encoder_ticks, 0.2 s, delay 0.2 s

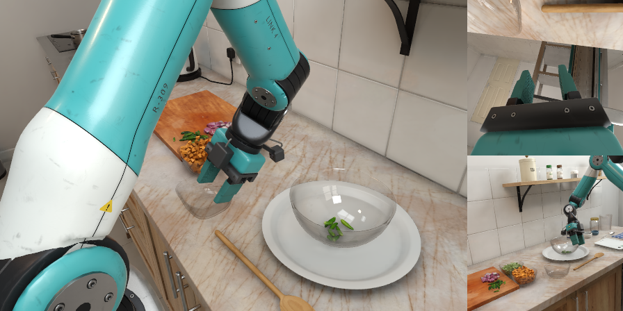R joints -19 37 118 -31 46 28, 503 110 157, -49 21 -85, 9 -95 -29, 45. Torso joints 821. Camera 274 -368 553, 42 74 -53, 85 -53 -6
1829,2465,3387,1690,2571,2371,45,821

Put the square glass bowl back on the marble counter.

done
